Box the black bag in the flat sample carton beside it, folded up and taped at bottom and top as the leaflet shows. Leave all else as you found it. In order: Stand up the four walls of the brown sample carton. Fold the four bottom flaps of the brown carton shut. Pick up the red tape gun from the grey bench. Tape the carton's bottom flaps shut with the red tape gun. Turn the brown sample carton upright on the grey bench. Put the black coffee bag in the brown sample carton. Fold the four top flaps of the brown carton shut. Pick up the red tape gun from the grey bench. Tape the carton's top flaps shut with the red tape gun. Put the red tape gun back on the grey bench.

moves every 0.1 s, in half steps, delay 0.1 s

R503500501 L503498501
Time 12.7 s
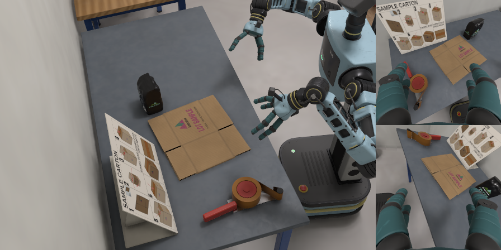C550 R539799592465561429407466516112t519434631i519566631m481566631r481434631e602802681 L538770476428568512516499599111t519566631i519434631m481434631r481566631e626782435

R503496501 L503496501
R503488501e500490500 L503488501e500488500
R503476501e500478500 L503478501e500480500
R502464499e500464500 L503464501e498466501
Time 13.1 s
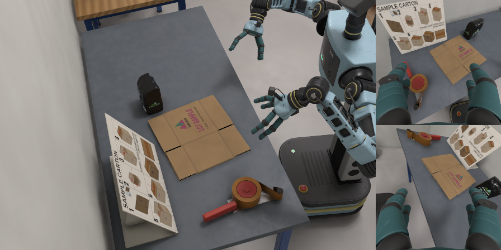C550 R539798592465561429407467516112t519434631i519566631m481566631r481434631e602801681 L538769476428568512516499599111t519566631i519434631m481434631r481566631e626781435

R502450499e499452498 L503450501e500450500
R503438501e497444499 L502438499e504434499
R503426501e493438498 L502426499e510416499
R503430501e496438499 L503428501e508422499
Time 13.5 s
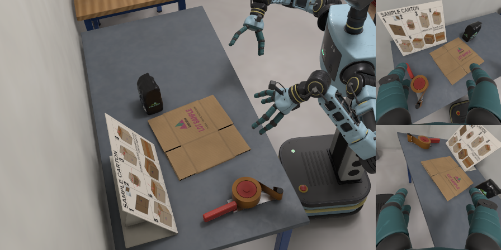C550 R539790592465562429407467516112t519434631i519566631m481566631r481434631e602795681 L538762476428568512516499599111t519566631i519434631m481434631r481566631e626775435

R503434501e496438499 L503432501e504430499
R501442502e500444500 L503442501e500442500
R500442500e500444500 L502442499e500444500
R500438500e497440499 L502438499e502436499
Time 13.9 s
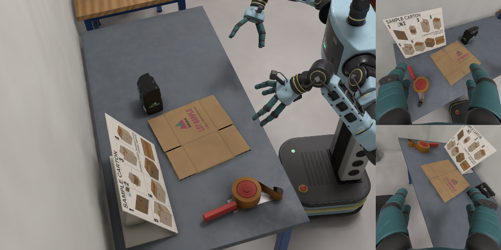C550 R539780592465562429407467516112t519434631i519566631m481566631r481434631e602786681 L538752476428568512516499599111t519566631i519434631m481434631r481566631e627763435

R502440499e500440500 L503438501e500440500
R503438501e500440500 L503438501e500438500
R503440501e500440500 L503440501e500440500
R503438501e500440500 L503438501e502438499
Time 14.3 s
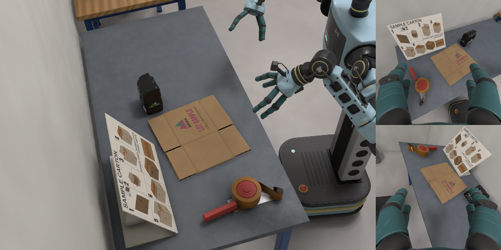C550 R539771592465561429407466516112t519434631i519566631m481566631r481434631e602776681 L538742476428568512516499599111t519566631i519434631m481434631r481566631e627754435

R503438501e500440500 L503438501e500440500
R503440501e500440500 L503440501e500442500
R503442501e500442500 L503442501e500444500
R503442501e500444500 L503442501e502442499
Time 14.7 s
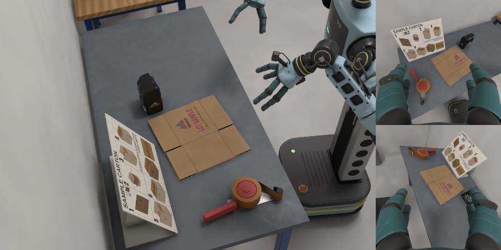C550 R539761592465562429407467516112t519434631i519566631m481566631r481434631e602767681 L538733476428568512516499599111t519566631i519434631m481434631r481566631e627745435

R503442501e500444500 L503442501e502442499
R503440501e500444500 L504440501e502440499
R503442501e500442500 L504442501e500442500
R503444501e500444500 L504444501e498446501
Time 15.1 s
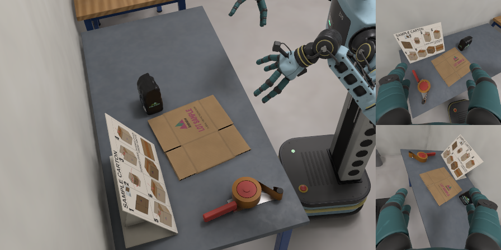C550 R539753592465562429407467516112t519434631i519566631m481566631r481434631e602758681 L538724476428568512516499599111t519566631i519434631m481434631r481566631e627736435

R503452501e503446501 L503450501e496456501
R502462499e506452500 L502460499e492470503
R502474499 Le492480503
hold
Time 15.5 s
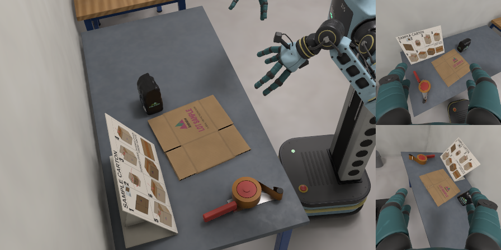C550 R539745592465561429407467516112t519434631i519566631m481566631r481434631e602748681 L538716476428568512516499599111t519566631i519434631m481434631r481566631e626728435

L503494501
hold
hold
hold
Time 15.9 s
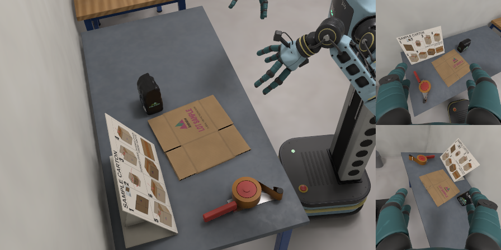C550 R539744592465562429407467516112t519434631i519566631m481566631r481434631e602748681 L538716476428568512516499599111t519566631i519434631m481434631r481566631e626728435

hold
B501501500
B505505501
L502500499 B513512502
B523521503
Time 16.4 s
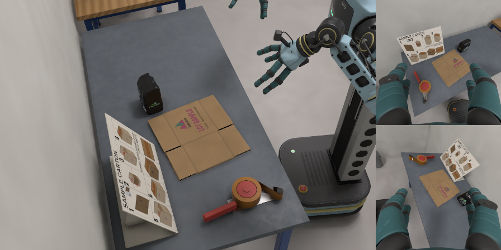C550 R538744592465561429407466516112t519434631i519566631m481566631r481434631e601748680 L538716475428568512516500599111t519566631i519434631m481434631r481566631e625727435

B532529504
L492506488 B539535504
B544540505
R499500498 B547544506
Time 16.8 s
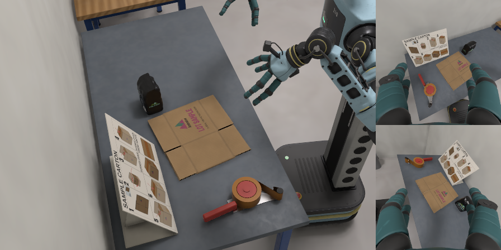C550 R524744576466561429407466515112t519434631i519566631m481566631r481434631e583748663 L525716460428568511515499599111t519566631i519434631m481434631r481566631e611728418

B548545506
B548545506
B547543506
B543539506
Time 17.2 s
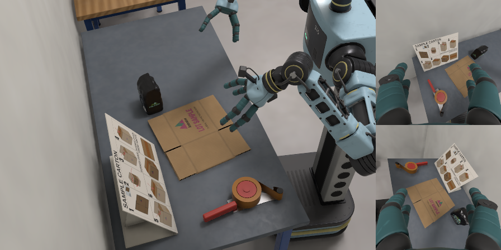C550 R507744556467562428407467514112t519434631i519566631m481566631r481434631e568748647 L510716440428568510513499599111t519566631i519434631m481434631r481566631e598728402

B537534505
B529527503
B521520502
B512511502
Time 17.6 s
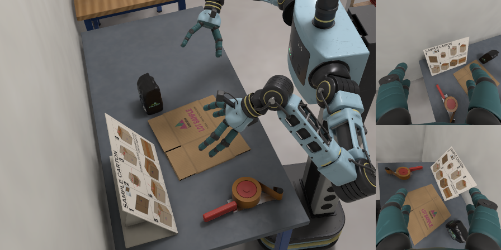C550 R491745538469562428406467512112t519434631i519566631m481566631r481434631e552748631 L496716422428568509512499599111t519566631i519434631m481434631r481566631e585728386

hold
hold
hold
hold
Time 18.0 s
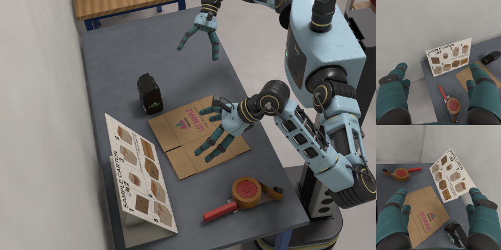C550 R489744535469562428407466512112t519434631i519566631m481566631r481434631e549747628 L494716419427568509512499599111t519566631i519434631m481434631r481566631e583728383

hold
hold
hold
hold
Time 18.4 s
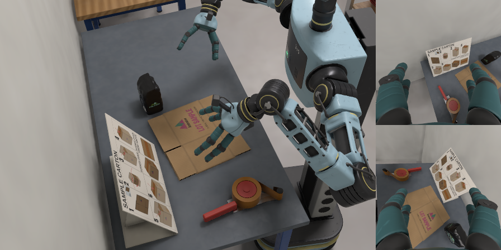C550 R489744535469562428406467512112t519434631i519566631m481566631r481434631e549748627 L494716419428568509511499599111t519566631i519434631m481434631r481566631e583728383

hold
hold
hold
hold
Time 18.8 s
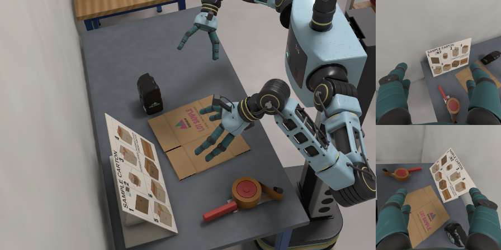C550 R489744536469561428407466512112t519434631i519566631m481566631r481434631e549748627 L494716419427568509512499599111t519566631i519434631m481434631r481566631e583728383

R491530516507504508500t500511500i500490500m500490500r500510500 L507546525497512497500t500489500i500511500m500511500r500489500
R480562533512510515500t500512500i500488500m500488500r500512500 L511592549495522493500t500488500i500512500m500512500r500488500
R470590547519512517500t500511500i500489500m500489500r500511500 L514630569492532490500t500489500i500511500m500511500r500489500
R466602553522510513500t500511499i500490499m500490499r500510499 L515644578492534490500t500489500i500511500m500511500r500489500
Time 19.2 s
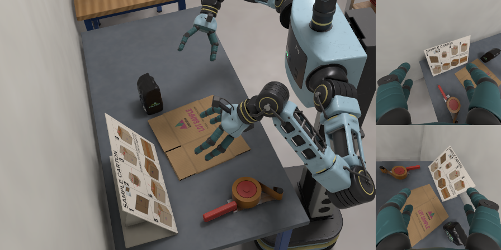C550 R488748537466562430408464513099t519443632i519558632m481558632r481442632e551748628 L495721422429569511516500599099t519557631i519442632m481442632r481558632e581733384

R466606553524508508500t500511500i500489500m500489500r500511500 L516648581492536488500t500489500i500511500m500511500r500489500
R467608550527504503500t500501500i500499500m500499500r500501500 L518650581492536488500t500498500i500503500m500503500r500497500
R468610547528500496500t500508500i500487500m500487500r500513500 L518650581492538488500t500489500i500518500m500518500r500482500e530556523
R469612545527496493500t500503500i500496500m500496500r500504500 L518652581492538488500t500497500i500504500m500504500r500496500
